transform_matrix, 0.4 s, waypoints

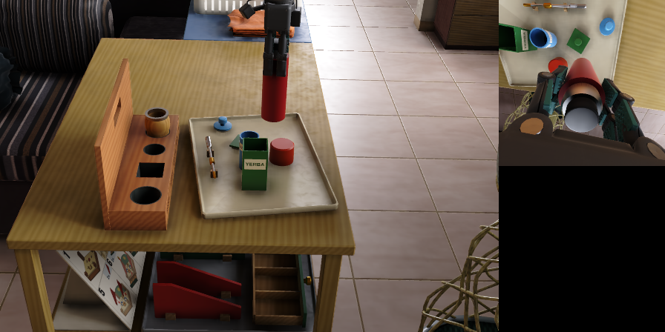R 681 -152 218, 0 0 -100, 7 -100 0, 56. Camera 502 1185 838, 14 -82 -56, -98 -19 3
matrix: 0.997 0.074 -0.002 0.681 0.074 -0.997 0.002 -0.152 -0.002 -0.002 -1.000 0.218; gripper: 0.056

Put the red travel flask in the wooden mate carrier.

matrix: 0.999 -0.045 -0.001 0.755 -0.045 -0.999 -0.002 -0.033 0.000 0.002 -1.000 0.260; gripper: 0.047
